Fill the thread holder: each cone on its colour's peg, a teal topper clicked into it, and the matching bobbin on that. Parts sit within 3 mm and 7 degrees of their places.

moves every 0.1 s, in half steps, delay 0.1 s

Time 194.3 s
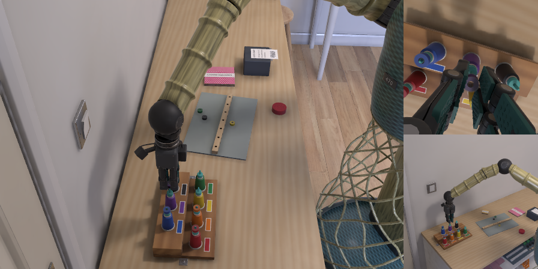C541 R479732461500600500506500600016e539612546

R498518500
R500516500
R502518500
R500518500
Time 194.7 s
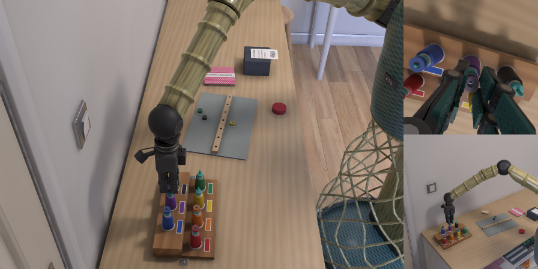C541 R478736461500600500506500600016e539615545

R500514500
R500510500
hold
hold
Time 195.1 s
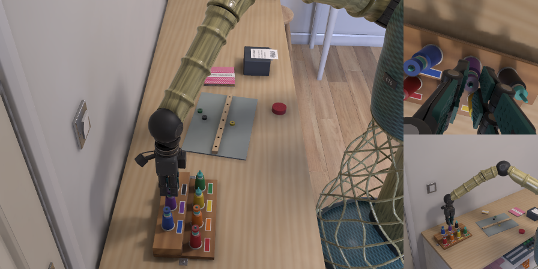C541 R478738461500600500506500600016e538616545

R500502500500500498512
hold
R500500500500500500500
R502498500
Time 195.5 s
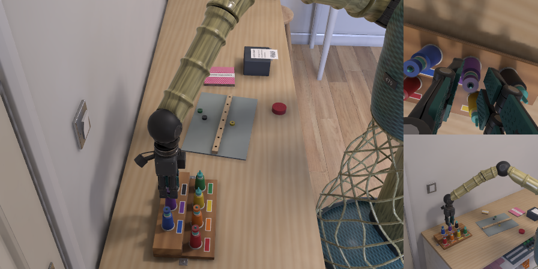C541 R478738461500600500506500600028e538616545

hold
hold
hold
R502476502
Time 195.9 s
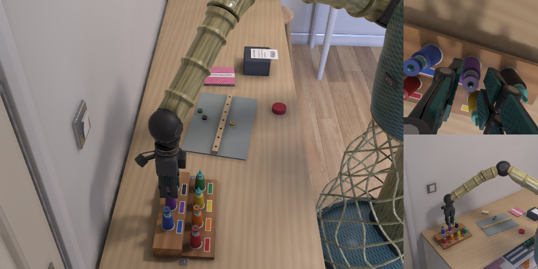C541 R478738462500600500506500600028e538616545

R505452509e506468521
R520448538e507448545
R538466571e509436565
R546488590e510438572
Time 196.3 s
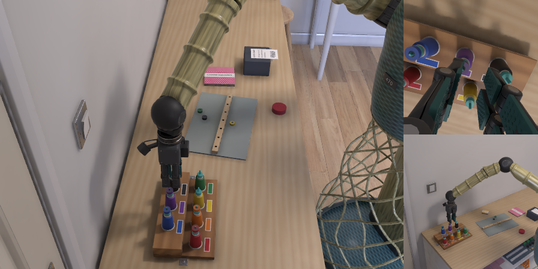C541 R481730467500600500506500600028e539610550

R548506594e508448569
R550520596e507458565
R550522596e509462563
R550524596e509468559
